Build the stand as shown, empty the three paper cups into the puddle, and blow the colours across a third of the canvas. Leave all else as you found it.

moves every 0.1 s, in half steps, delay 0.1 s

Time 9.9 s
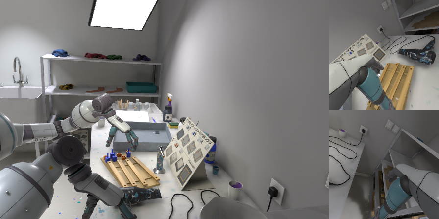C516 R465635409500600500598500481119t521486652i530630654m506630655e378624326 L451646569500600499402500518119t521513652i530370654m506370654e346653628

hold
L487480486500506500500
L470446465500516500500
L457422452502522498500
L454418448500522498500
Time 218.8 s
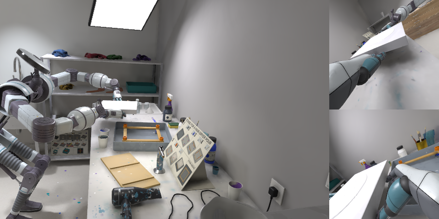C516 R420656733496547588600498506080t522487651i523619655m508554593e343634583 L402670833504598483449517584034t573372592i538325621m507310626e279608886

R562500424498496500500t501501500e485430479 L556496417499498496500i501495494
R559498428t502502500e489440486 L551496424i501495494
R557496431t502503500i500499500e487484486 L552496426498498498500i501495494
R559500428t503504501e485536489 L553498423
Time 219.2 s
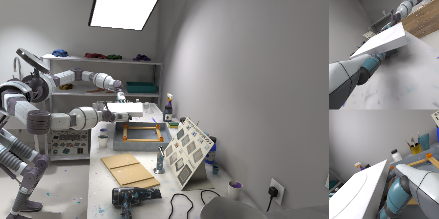C516 R433656716494547588600498508078t521488651i522619655m508554593e339622578 L414670816505598483448517584036t573372592i537322618m507310626e293604881

R560504424498498500500t502503501e486556491 L557498419
R565502419500498500500e491552498 L558496414
R564500417500498500500e496544503 L559498412500498498500
R565498419500498500500e502536508 L559496412i502498497
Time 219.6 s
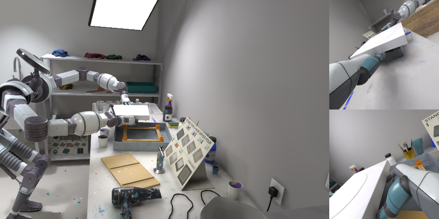C516 R447656699493548588600499509075t522491652i522619655m508554593e336631576 L426670799505598483447517583036t573372592i537321617m507310626e308601873

R565500419500498500500e506528511 L559496412499498496500
R565502419500498500500i501499500e513522516 L559496412i502498498
R565502419t502500500i501498501 L560498414499498496500i502499498
R567500421 L560498414500498498500
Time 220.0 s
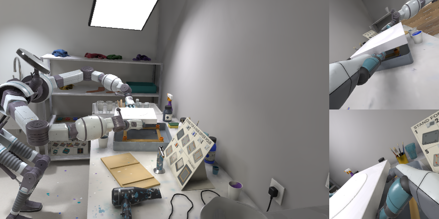C516 R461656680491547588599499511075t522491652i522619655m508554593e337638578 L439670780506598483446517582036t573372592i538321617m507310626e324598862

R564508423498498500500 L558504416i501498497
R557524429 L555520421i501498498
R542542448e527518531 L541538440497498496500e545542460
R522556479e515520521 L522548471
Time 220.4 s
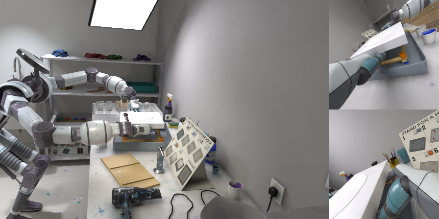C516 R474659664490547587599499512075t522491652i522618656m508554593e343642585 L451673763506598483445517582035t573372592i538322619m507310626e338598848

R504546501i501500500e506518511 L507542494
R495522507i501501500 L498520502i500498497
hold
Rt501501500i500502499
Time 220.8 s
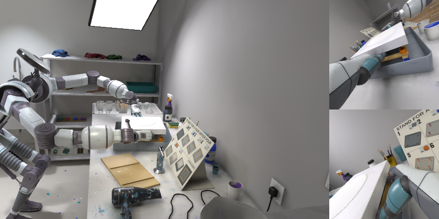C516 R476666662490548587599499512075t522491652i522619656m508554593e344645588 L453681762507598483444518581035t573372592i538323620m507310626e341605846

hold
R499502504
Rt502500501i501502500
Ri501501500
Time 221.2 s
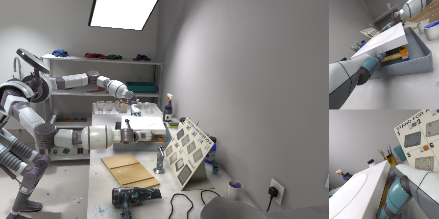C516 R476667662490548587599499512074t522492652i522620655m508554593e344645588 L453681762507598483444518581035t573372592i537323620m507310626e341605846

hold
Rt502500500i501499501
Li502497496
R499498504500500500500i501498501
hold
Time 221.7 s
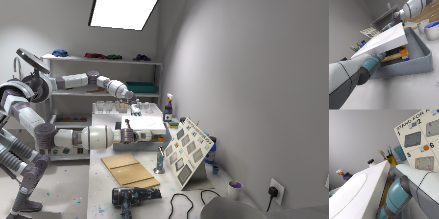C516 R476667662490548587599499512076t522491652i522621655m508554593e344645588 L453681762507598483444518581035t573372592i537323620m507310626e341605846

Ri501499500
Li502497497
Ri501501499
Ri501502500
Li502497497
R498498502t502500500 Li502497496
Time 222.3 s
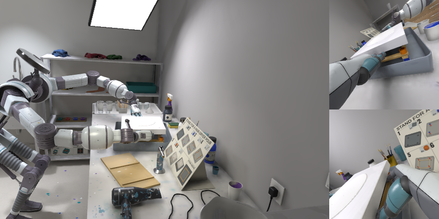C516 R476667662490548587599499512076t522491652i522621655m508554593e344645588 L453681762507598482444518581035t573372592i537322619m507310626e341605846

Li502498497
Ri500500499 Li501501501
Ri500501499 Li501501501m500500499
Ri500502499 Li501496494
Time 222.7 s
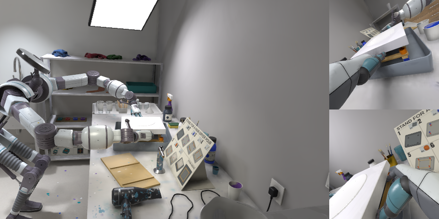C516 R476667662490548587599499512077t522491652i522621655m508554593e344645588 L453681761507598483444518581034t573372592i538324621m507311627e341605846

R500504502 L500500500i501495492m500498497
R501518504 L505506503500502500500i500494491
R501528506498500500500i500499500 L505514505i500495491
R501522506494500499500 L504516501
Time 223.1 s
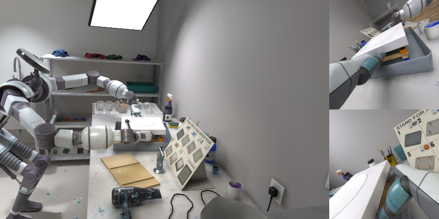C516 R476669663490548587599499512077t522491652i522623654m508554593e344647589 L453682762506598483444518581034t573372592i538324621m506311626e342606845

R499510504489500498500i501498501 L502514500i501496492
R497500505489500498500 L498508498i501498495
R497498505492500500500i502497501 L496504499i502497495m500500501
L496498503504500499500i502497495
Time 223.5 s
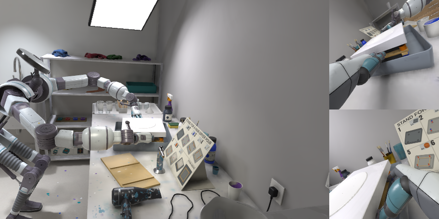C516 R476672663491552585599499512077t522491652i521622654m508554593e345646588 L454685763506598483444518581035t573372592i537323617m506310625e342608846

L496494509506500499500i502496496
R500500500498500498500i501498501 L494488511506500501500
R499496496493500497500 L493488514506500501500
R498494492485500497500 L497488513506500501500i501498498
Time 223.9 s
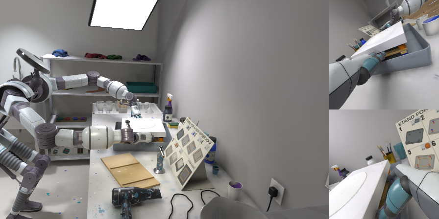C516 R476672663491555583599499512076t524491652i522620655m508554593e345645588 L452684765506599487444514582035t573372592i538322616m506310626e341604846

R498492488475500497500 L497492513i501498499
R499490486469498496500t499498500i501500500e504448491 L497494513502500500500
R501486484466498495500t498496500i501501500 L497490515502500500500
R500482482467500497500t498496500 L499482515504500499500
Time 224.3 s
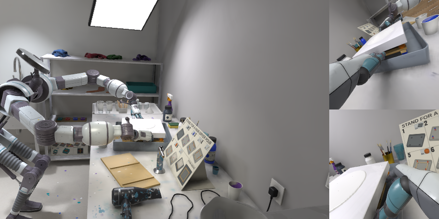C516 R476671660492569572599499513076t523490652i523618656m508554593e345635586 L452683768506599490444512582036t573372592i539320616m506310626e341602846

R502472479469500496500i500505499 L499468515506500501500i499502503
R502446479473500497500i499508498 L497442517508500500500i499503504
R503422483477500497500i499509497 L497418517506502501500
R500410490481500498500i499506498e509438504 L495406515504500501500
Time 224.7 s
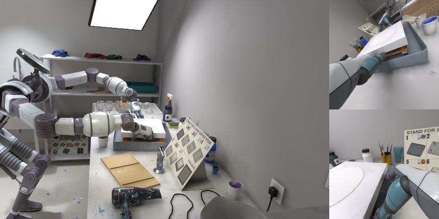C516 R477665655493581558599499513082t521486652i523623655m508554593e346628586 L452676771506600494444508582036t573372592i538321617m506310626e339597847

R499424496485500499500 L496418511504500501500
R502458498 L499454506
hold
hold
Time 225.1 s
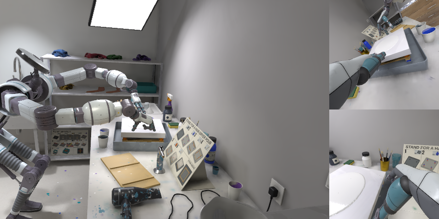C516 R476650654495587549599499512084t521487652i522627654m508554593e347618586 L451659773506600496444506583035t573372592i538323619m506310626e337589847

hold
R498498500
hold
R496496501
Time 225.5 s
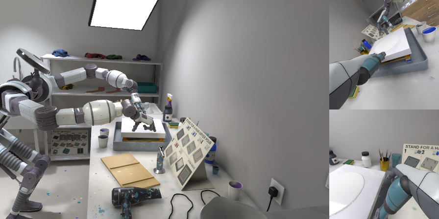C516 R477651653494587549599499513084t521487652i522627654m508554593e347618586 L451660773505600496444506583035t573372592i538323619m506310626e337589847

L500500498
R498498498
hold
hold
